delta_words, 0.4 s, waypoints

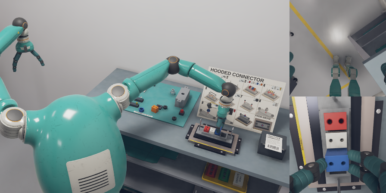R 420 944 1170, 0 100 3, 40 -2 92, 28, tips 0 -23 144, 12 22 146, -12 22 146. L -613 758 1429, 0 100 0, 89 0 46, 126, tips 0 75 145, 12 -74 147, -12 -74 147. Base. Camera 1031, 2 55 84, 100 -4 0

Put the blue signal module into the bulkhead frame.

R down 10 tipaway 0 close 15t500525490i500479492m500479492 L right 0
